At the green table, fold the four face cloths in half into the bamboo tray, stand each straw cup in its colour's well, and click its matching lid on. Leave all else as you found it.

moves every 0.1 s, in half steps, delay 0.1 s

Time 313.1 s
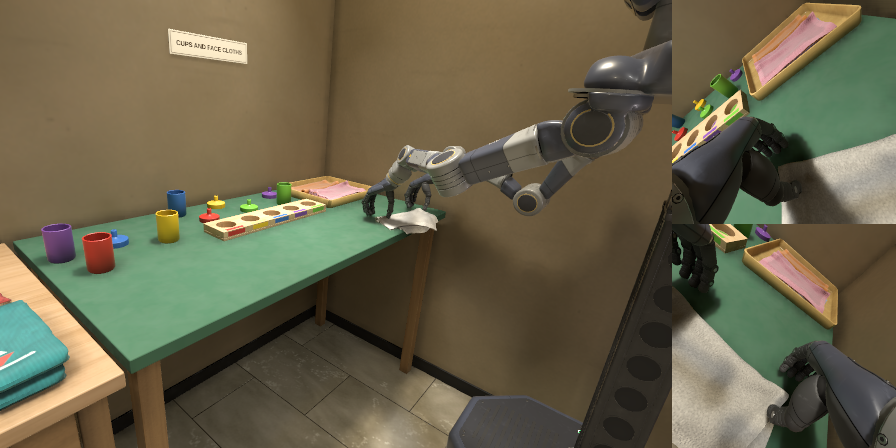C519 R588592597501600493423505563050t514514624i521579626m504579625r488579622l472581609e666564539 L548592565506600500578495437050t515486625i521421626m504421626r487420621l473418609e574535469

hold
R502486496502500506500 L502488496505500503500
R502474493508500512500 L503476495511500509500
R502472490510500518500 L506474492515500514500e482508470
R502478487511500519500 L508476491517500517500
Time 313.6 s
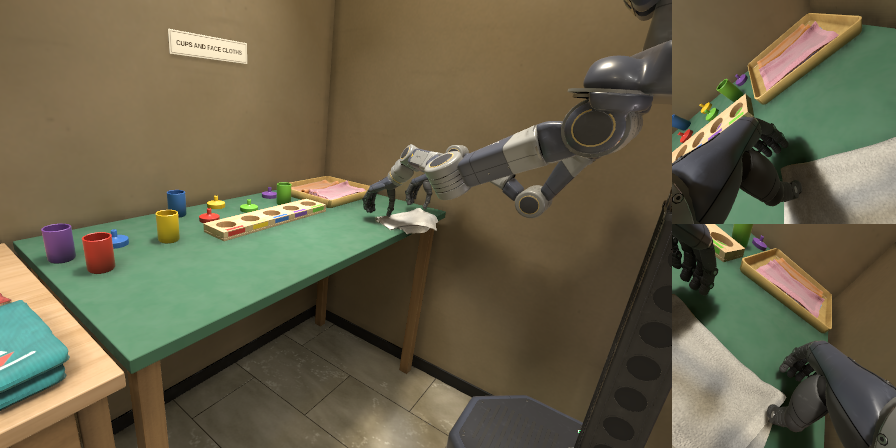C519 R588588597493600498423496563050t514514624i521579626m504579625r488579622l472581609e669566536 L549588565500600507578504437050t515486625i521421626m504421626r487420621l473418609e572536465

R504488483514498522500 L509486486520500517500
R506498479514498525500 L512498484520502517500
R506502476514500525500 L517504483521502518500
R507504475513500524500 L520504480521500518500
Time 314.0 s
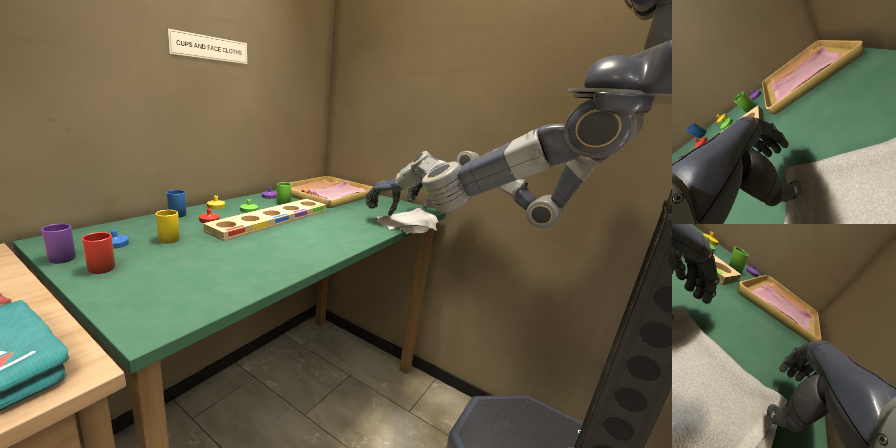C519 R588587593475597508425476561050t514514624i521579626m504579625r488579622l472581609e676572526 L551587563487597522575525439050t515486625i521421626m504421626r487420621l473418609e570543456

R510506475510498521500 L520506480517502514500
R510506478509498516500 L515506484515502511500
R505504488505500509500 L509504489
hold
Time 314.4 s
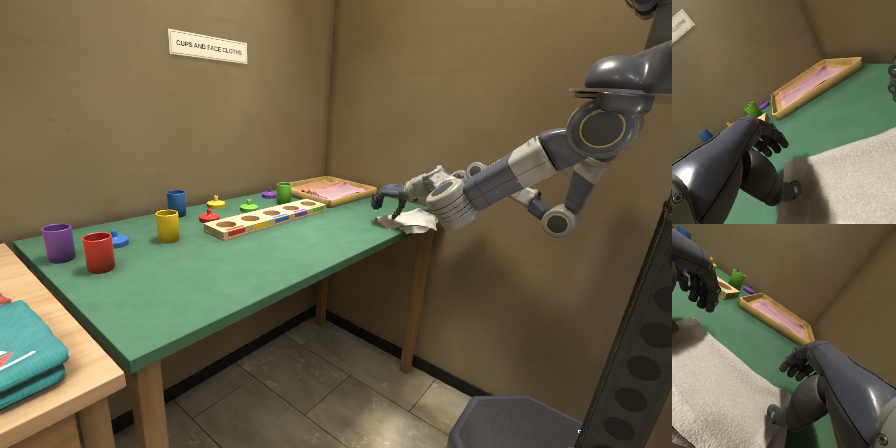C519 R589588589464592514428463559050t514514624i521579626m504579625r488579622l472581609e683575518 L554588560479592533572537442050t515486625i521421626m504421626r487420621l473418609e572549449

L499500498500500500500
L500500500
hold
R500502497 L502502499
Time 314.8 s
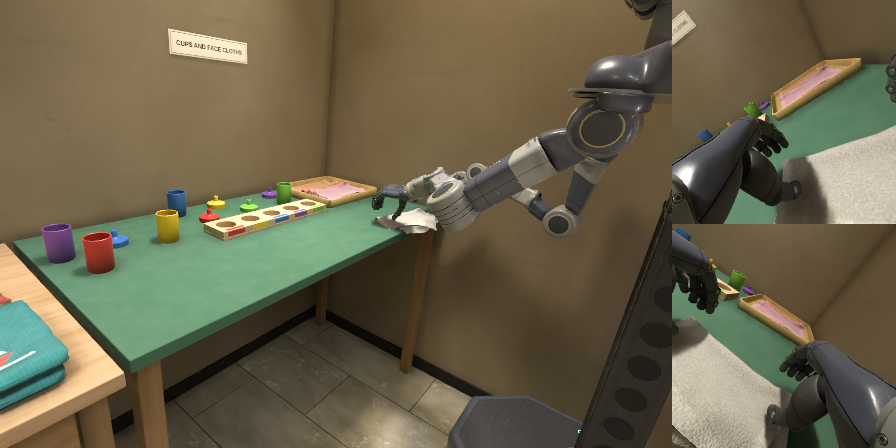C519 R589588589464592514428463559050t514514624i521579626m504579625r488579622l472582609e682575518 L554588560479592533572537442050t515486625i521421626m504421626r487420621l473418609e572550449

R500506497 L500506497
R502510499 L500510497
R502512499 L500512497
R502510499 L502510499
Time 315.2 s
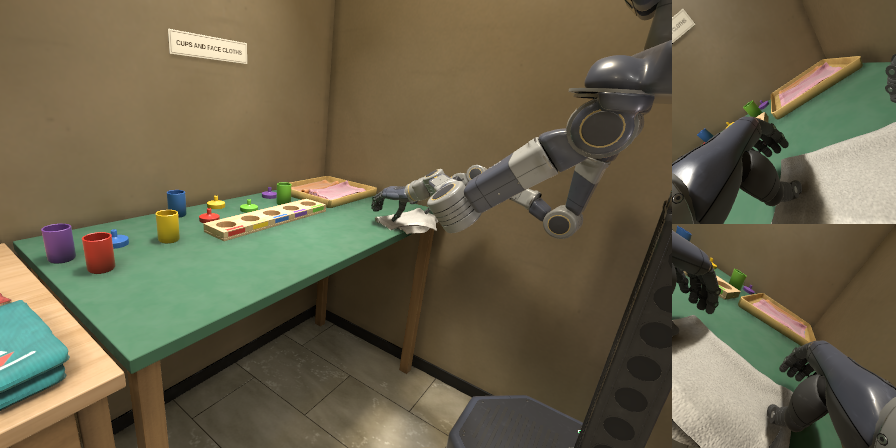C519 R589590589464592514428463559050t514514624i521579626m504579625r488579622l472581609e683575518 L554590560479592533572537442050t515486625i521421626m504421626r487420621l473418609e573550449

R502508499 L502508499
hold
hold
L502500499
Rt501500501
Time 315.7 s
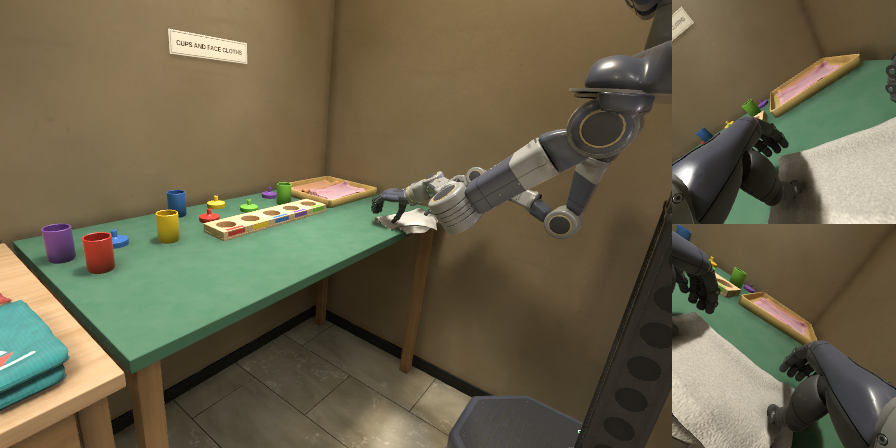C519 R589591589464592514428463559050t515514625i521579626m504579625r488579622l472581609e683575518 L554592560479592533572537442050t515486625i521421626m504421626r487420621l473418609e574551449

Lt500500499
hold
R500500500 L503500497
R497500503 L507498496
R495500507 L510498496e498498501
R494500511501500502500 L514500495e498498501
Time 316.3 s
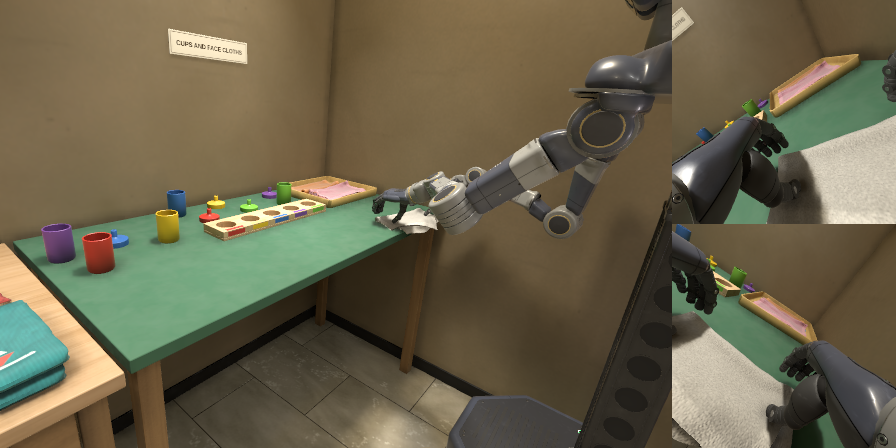C519 R589592590464592514428463559051t516513625i521579626m504579625r488579622l472581609e682575519 L555592560479592533572537442049t515485624i521421626m504421626r487420621l473418609e574551449

R493500514 L514498495
R495500512t499501499 L516500497t500501501
R495500512t498502499 L514500495t500502501
R495500512t498503499 L514500495
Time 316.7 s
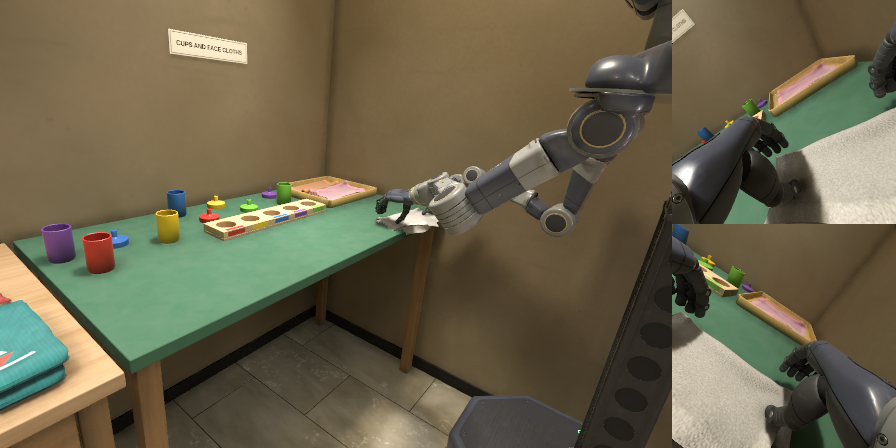C519 R587592593464592514428463559052t517513624i521579626m504579625r488579622l472581609e681574521 L558592559479592533572537442049t515485624i521421626m504421626r487420621l473418609e574551448

Rt498503500 L510500496
R500498503t497503500
hold
L502498499t500503500
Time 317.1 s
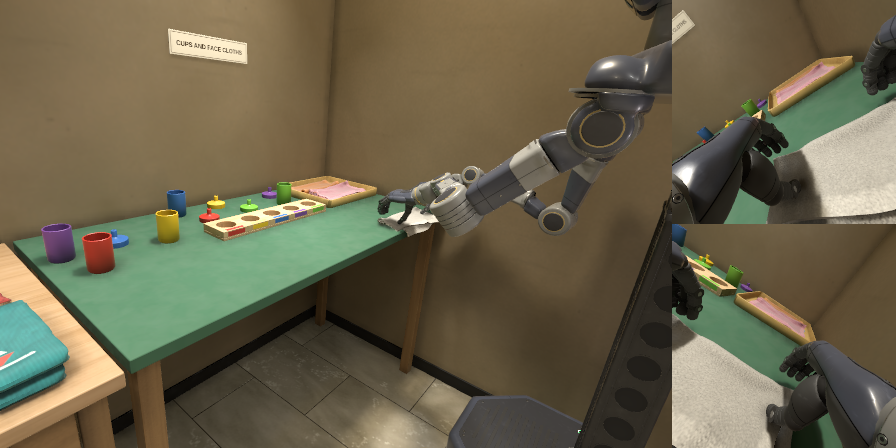C519 R587591594464592514428463559049t515515624i521579626m504579625r488579622l472581609e680574522 L559592559479592533572537442049t515485625i521421626m504421626r487420621l473418609e574552448

R502500499
hold
hold
Lt501503500
Rt499500500 L500498500
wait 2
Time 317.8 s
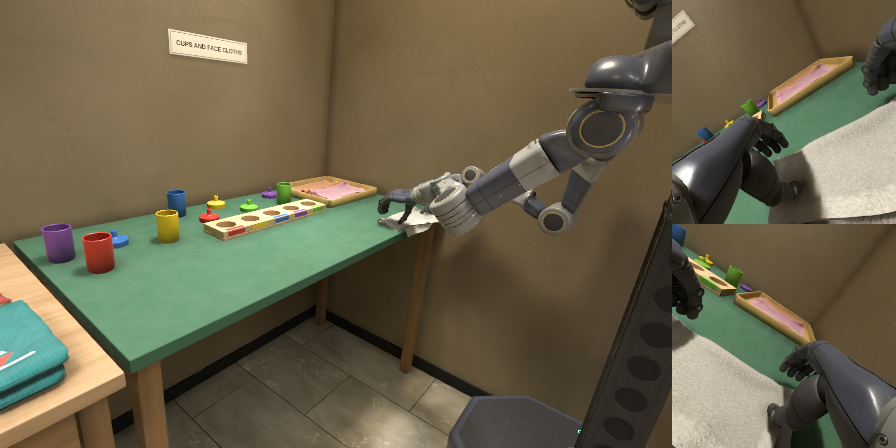C519 R587592594464592514428463559049t515515624i521579626m504579625r488579622l472582609e680574522 L559591559479592533572537442051t515487624i521421626m504421626r487420621l473418609e574552448

Rt499499500
L503500497
R500500500 L505500496t501501500
R498500501 L508500493
R498498501 L511498491
R497498503 L511498488
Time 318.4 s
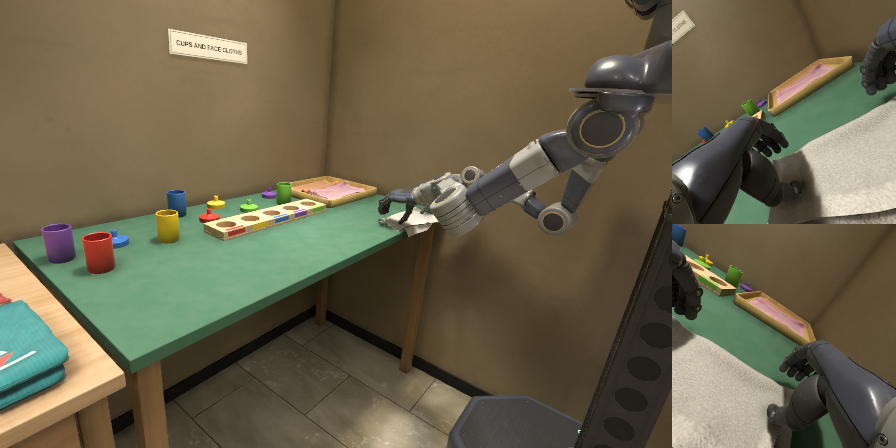C519 R587592594464592514428463559050t515514624i521579626m504579625r488579622l472581609e680574522 L560592558479592533572537442050t515486624i521421626m504421626r487420621l473418609e575552448

R498500504 L511498488
R497500503 L511500488
R497500503t500501500 L514500488
R497500503t500501500 L511500488
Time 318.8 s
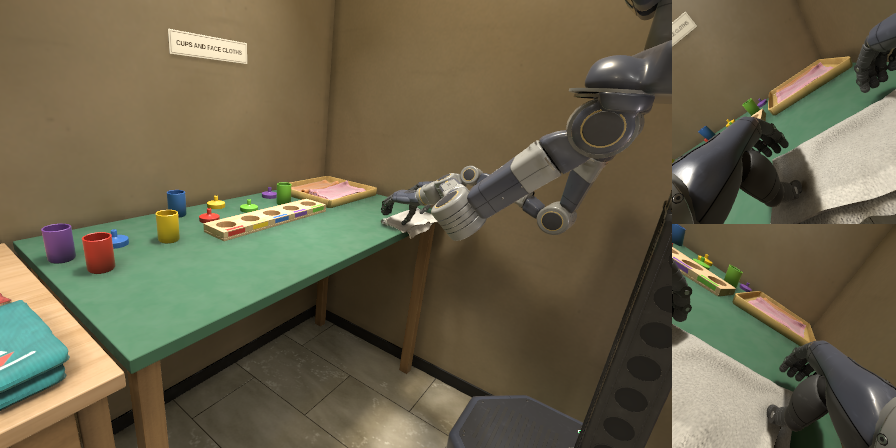C519 R586592595464592514428463559051t515514624i521579626m504579625r488579622l472581609e680573523 L562591556479592533572537442050t516486624i521421626m504421626r487420621l473418609e575554446

R497500503 L509498489
R498500501 L506500492t499501501
L505500496
Lt499501500
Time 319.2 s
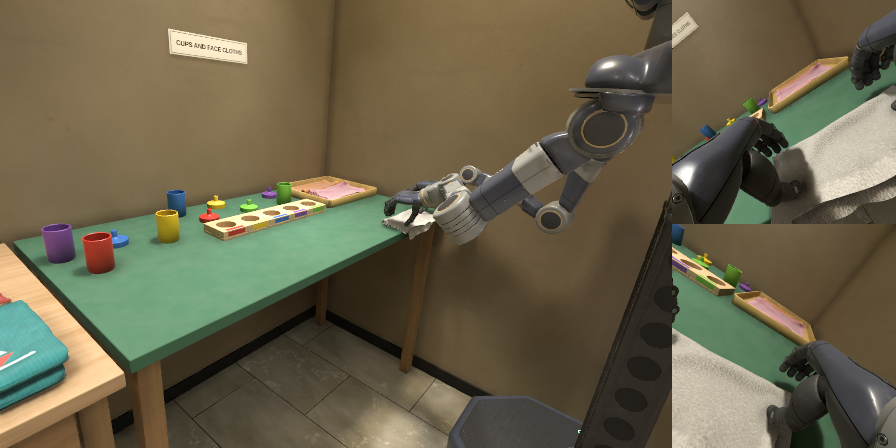C519 R585592596464592514428463559051t515513624i521579626m504579625r488579622l472582609e679573523 L564591554479592533572537442050t516486625i521421626m504421626r487420621l473418609e576555444

Rt500502500
hold
R500498500t500505500i500496500m500496500r500496500l500497500 L500498497t499497500i500504500m500505500r500504500l500503500
R502488499501500502500t500511500i500495500m500490500r500495500l500490500 L502488496500500503500t500496500i500505500m500506500r500510500l500510500
R502476496504500502500t500505500i500494500m500495500r500494500 L500476494501500504500t500495500i500506500m500506500r500505500e490492501
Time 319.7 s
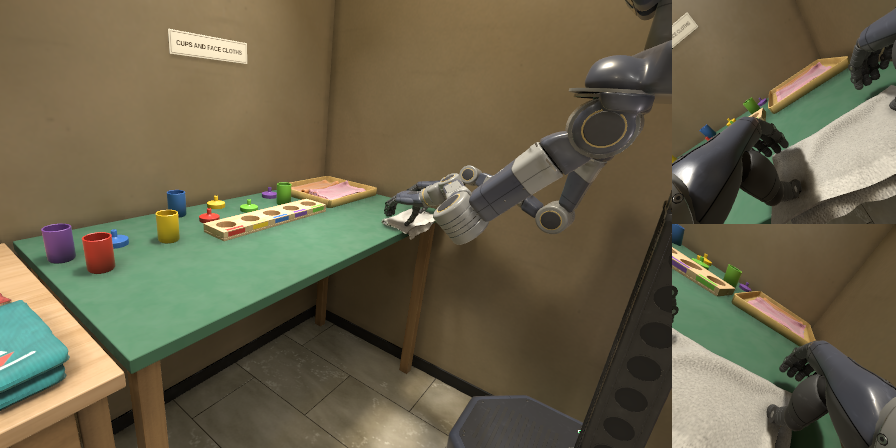C519 R585591596464592514428463559046t515516624i521577626m504577625r488577622l472580609e679573523 L564591554479592533572537442046t515484625i521423626m504423626r487422621l472420609e576555444

R505472493505500503500t500504500i500494500m500495500r500494500l500496500 L499472493502498506500t500496500i500506500m500506500r500505500l500503500
R506474492505502503500t501500500i500499500m501500500r500493500l500496500 L499474490502498506500t500496500i500505500r500503500l500502500
R511478491507502505500t501509498i500496499m500497499r500494500 L502480487502498506500t500496500
R514484485507502505500t500502500i500498500m500498500r500499500l500500499 L504486486502498509500t500497499i500502499m500502499r500504500l500503500
